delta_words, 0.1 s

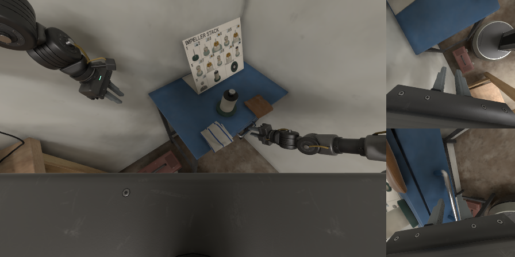R 354 702 356, -42 70 57, 42 71 -57, 31. L -287 388 344, 21 97 15, -6 16 -99, 22. Base. Head 0 62. Camera 1440, 0 88 47, 100 0 0

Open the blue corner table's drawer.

R left 6 down 8 away 5 L right 0 B500500500
